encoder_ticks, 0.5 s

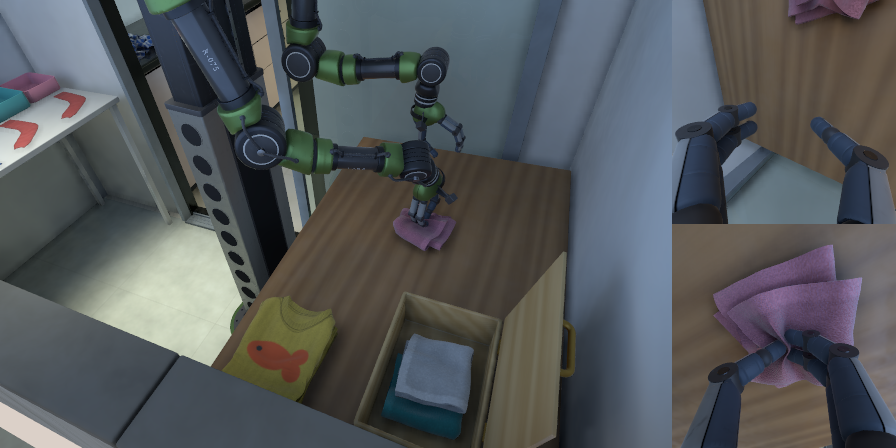R joints -37 7 69 30 -48 129, 426 90 31, -1 -2 -100, -29 -96 2, 0, tips 0 -6 142, 12 9 145, -12 9 145. L joints 11 -16 111 -1 -104 -12, 413 274 138, 53 0 -85, -85 0 -53, 59, tips 0 39 146, 12 -38 147, -12 -37 147. Torso joints 795. Base. Camera 659 -713 813, -39 61 -69, 87 48 -7
1625,2132,2835,2391,1505,3515,0,0,-6,142,12,9,145,-12,9,145,2173,1870,3316,2031,867,1917,59,0,39,146,12,-38,147,-12,-37,147,795,0,0,2048

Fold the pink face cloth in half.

1592,2146,2816,2358,1542,3593,0,0,10,133,12,-6,138,-12,-6,139,2173,1870,3316,2031,867,1917,60,0,39,146,12,-38,147,-12,-37,147,795,0,0,2048
